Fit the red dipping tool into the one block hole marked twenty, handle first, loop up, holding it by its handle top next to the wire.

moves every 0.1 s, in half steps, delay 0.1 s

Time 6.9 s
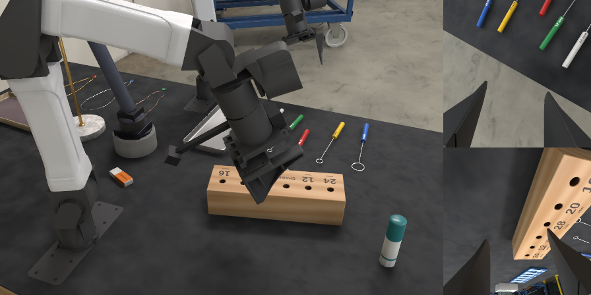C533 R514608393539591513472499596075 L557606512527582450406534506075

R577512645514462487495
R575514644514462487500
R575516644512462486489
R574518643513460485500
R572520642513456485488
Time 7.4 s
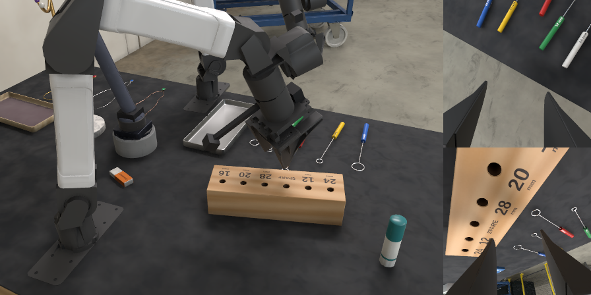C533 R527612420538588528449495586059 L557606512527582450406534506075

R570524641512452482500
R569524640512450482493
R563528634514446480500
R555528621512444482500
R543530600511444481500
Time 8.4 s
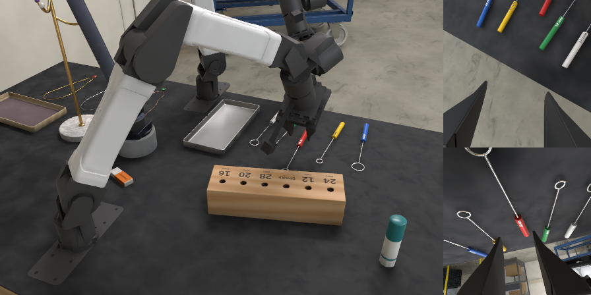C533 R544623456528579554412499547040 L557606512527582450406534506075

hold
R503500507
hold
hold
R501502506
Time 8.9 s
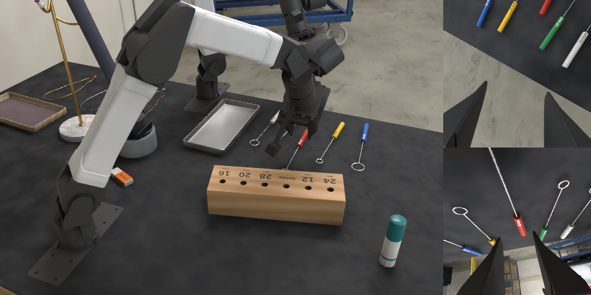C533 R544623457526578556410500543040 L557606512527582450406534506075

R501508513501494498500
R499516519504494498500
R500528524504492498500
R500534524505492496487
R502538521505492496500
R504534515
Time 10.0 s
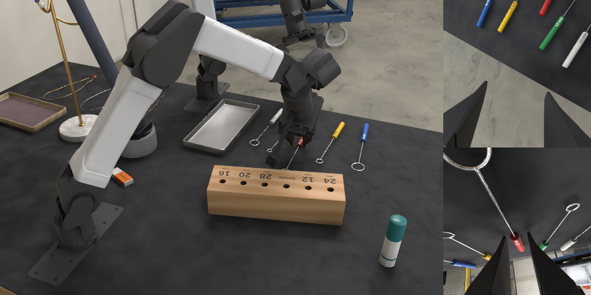C533 R543631460525577558408499540027 L557606512527582450406534506075

hold
hold
R501504506501496498473
hold
hold
hold
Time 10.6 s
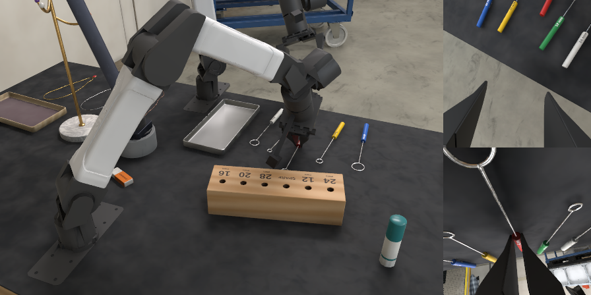C533 R544631460525577559408500540010 L557606512527582450406534506075

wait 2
R502482504
R501462503499496497500
R497442498488490492500
R486432488475484487500
R478430472463478484500
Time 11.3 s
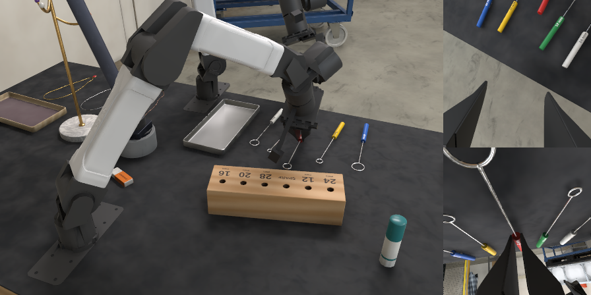C533 R545624462527577558407504537010 L557606512527582450406534506075

R466436455454476483500
R455444435447476485500
R449448423444474486500
R443448414440474488500
R439448409440472488500
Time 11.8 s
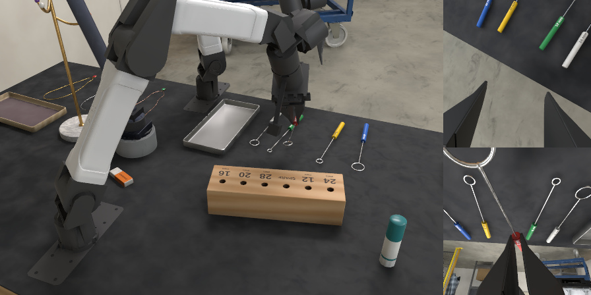C533 R540613456529585544405520523010 L557606512527582450406534506075

R433450403440472492500
R429454398439472494500
R429458395439472497500
R429462395439472497500
R430464393438474498500
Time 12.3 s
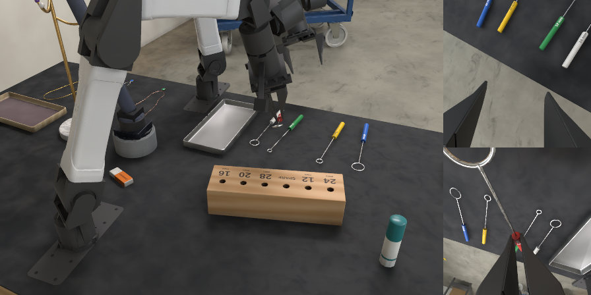C533 R528603443529593521404530501010 L557606512527582450406534506075

R432464395440472500500
R438466396440474500500
R442468397440472500500
R447472400438472501500
R454476405440472502500
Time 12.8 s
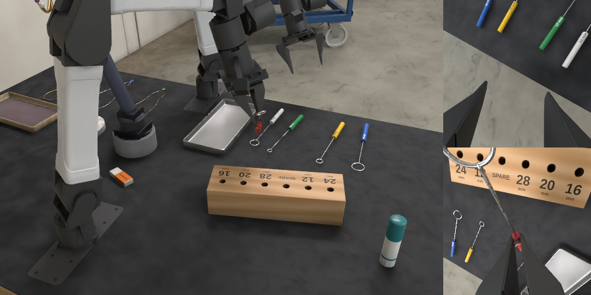C533 R516598427528596496406527478010 L557606512527582450406534506075

R462480411440472502500
R469484415440472502500
R477488424440472502500
R486492432443472502500
R494496445448474501500
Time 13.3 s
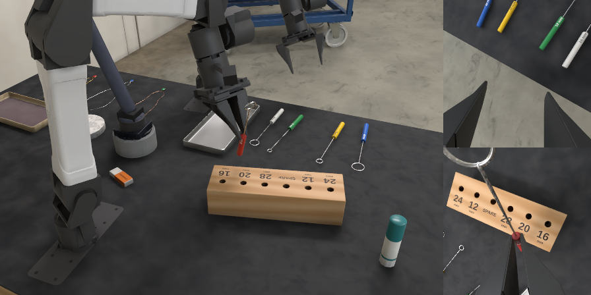C533 R509597413528591469411513457010 L557606512527582450406534506075

R502496458456478501500
R508496471465482498500
R510494482475486497500
R508496488482490498500
hold
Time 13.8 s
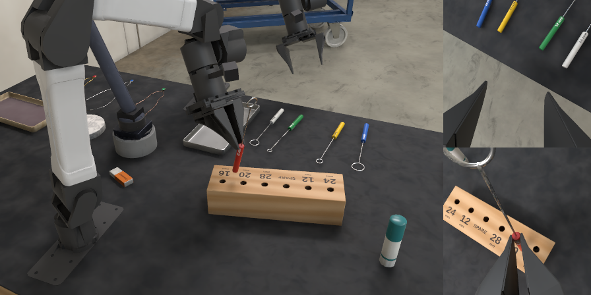C533 R508597406531583453416501446010 L557606512527582450406534506075

hold
hold
R506498499
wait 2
R511502502497496498500
R515506506
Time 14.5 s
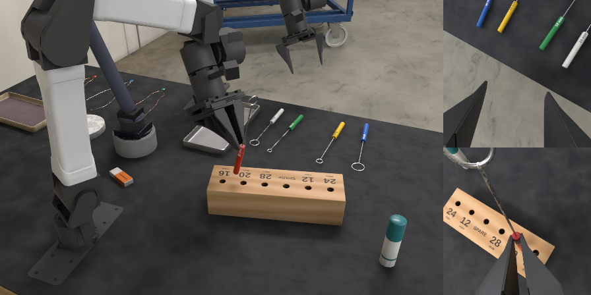C533 R508597406532582452416500445010 L557606512527582450406534506075

R520512506495494497500
R521516505496492495500
R518514502
R516510501497492493500
hold
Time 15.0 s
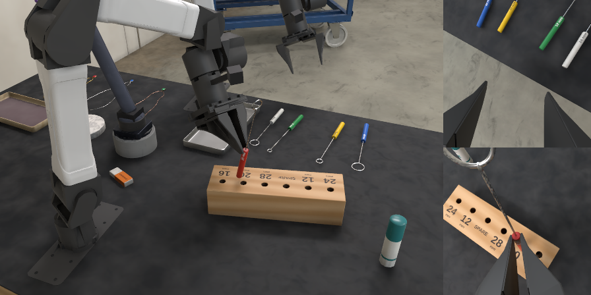C533 R510600406533581451417500443010 L557606512527582450406534506075

hold
hold
hold
R507498497499498497500
R506502495
R507504490499500497500
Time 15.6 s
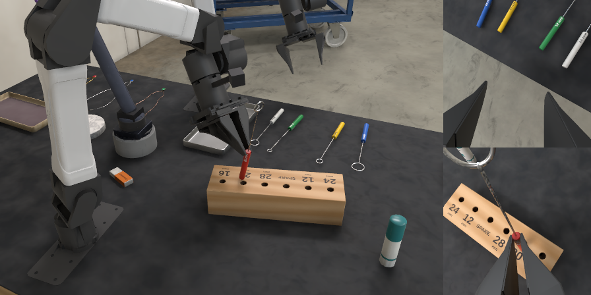C533 R511601406535580452418501442010 L557606512527582450406534506075

R507506490
R508504491
R510502492
R511504495498498496500
R509506497495498497500
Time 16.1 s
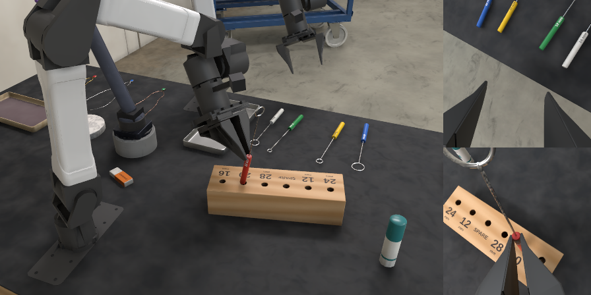C533 R511602404535580451418501443010 L557606512527582450406534506075

R506504502491498492500
R504502505488500489500
R505500503487502486500
R503500502490504486500
R504500501494504488500
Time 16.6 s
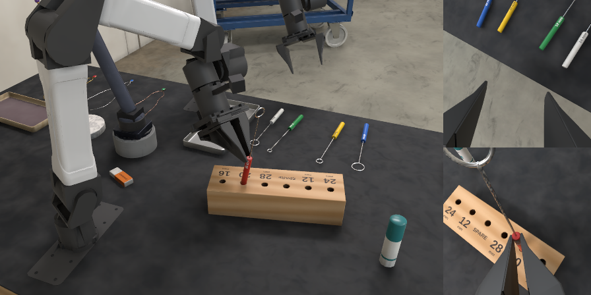C533 R511603405537578449419500442010 L557606512527582450406534506075

hold
hold
R501498498493502493500
R496498499488500492500
R493498503484500489500
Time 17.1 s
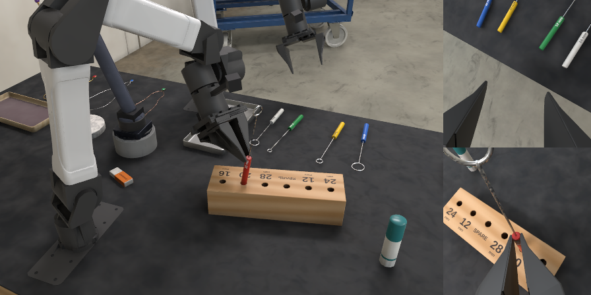C533 R511603405538575446418500442010 L557606512527582450406534506075

R492500504479502485500
R494506505476504481500
R495512504478504480500
R498522503485504480500
R502528504494504484500
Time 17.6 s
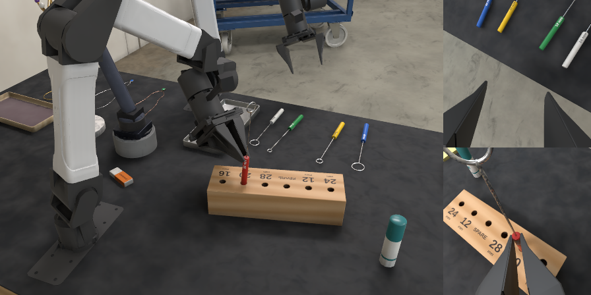C533 R509605407543565437419498442010 L557606512527582450406534506075

R505534503
R505538503
R505540503
R504542505506502495500
R504536505
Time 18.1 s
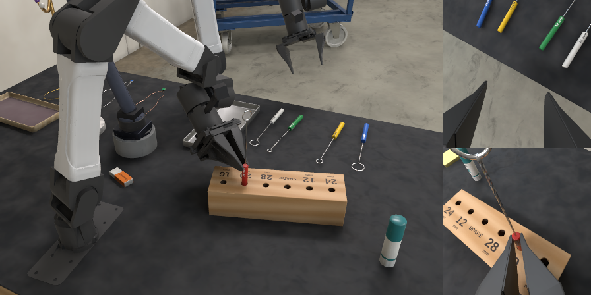C533 R509611407546560434418499442010 L557606512527582450406534506075

R504530505
hold
hold
hold
hold
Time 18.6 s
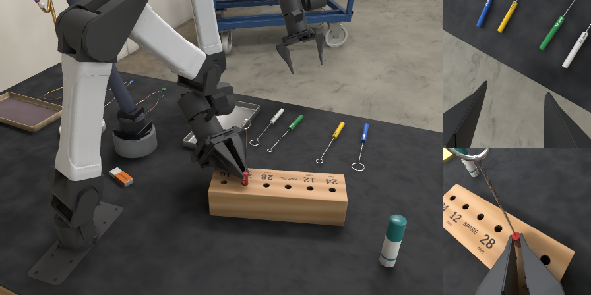C533 R510614407546560435418500442010 L557606512527582450406534506075

R502504504504500498510
R502500504504500498511
hold
R501498506
R495494511
R490486522
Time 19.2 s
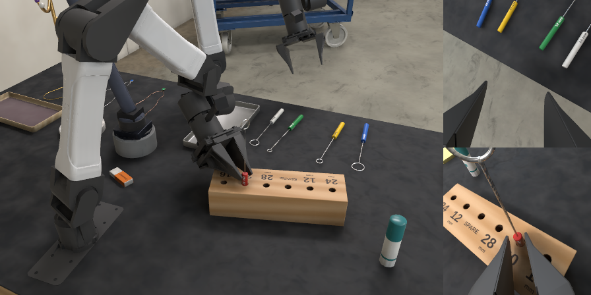C533 R510614407547560435418501442021 L557606512527582450406534506075

R480474540503502499500
R472464558502504501530
R472458566
R475460561
R480468542
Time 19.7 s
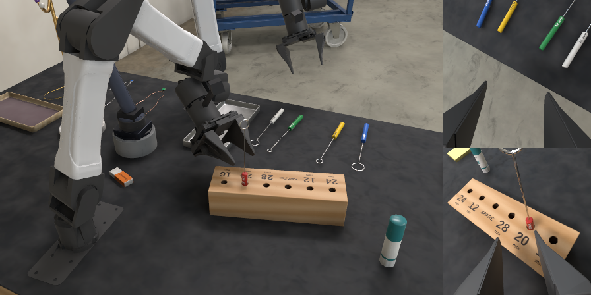C533 R509608419550561438420506441051 L557606512527582450406534506075

R486478524
R487488508
hold
hold
hold
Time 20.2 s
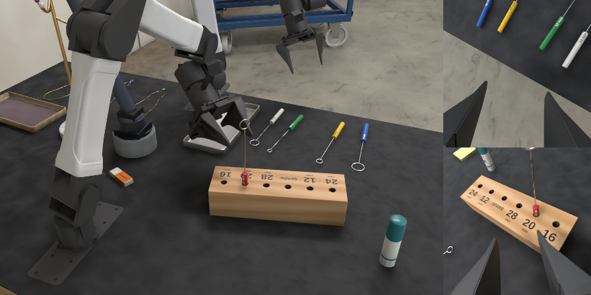C533 R508605424548561437419504442051 L557606512527582450406534506075

hold
hold
hold
hold
hold
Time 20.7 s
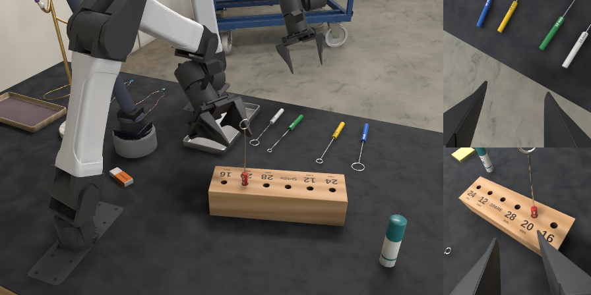C533 R507605424548560436418503442051 L557606512527582450406534506075

hold
hold
hold
hold
hold
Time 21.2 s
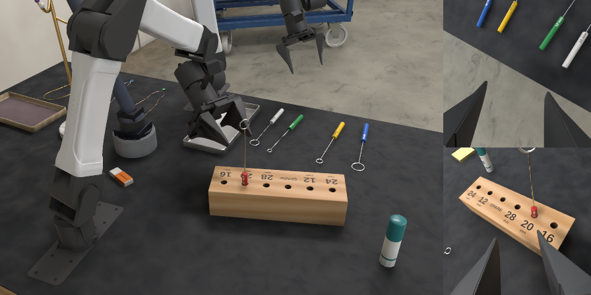C533 R507604424548560436418503442051 L557606512527582450406534506075

done
